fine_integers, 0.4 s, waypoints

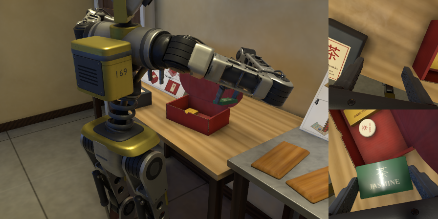R 430 -171 961, 1 35 -94, 95 -29 -9, 87. L 431 228 958, 0 0 -100, -6 -100 0, 68. Base. Camera -640 -742 1461, 69 59 -42, 65 -76 -1
42955,-17127,96058,-23021,-16739,-3151,8684,43067,22850,95773,31397,-866,35,6814,0,0,0

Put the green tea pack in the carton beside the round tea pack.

43876,-10086,93798,-21018,-19760,-3724,7706,43082,22857,95766,31393,-869,37,6814,-1,0,3
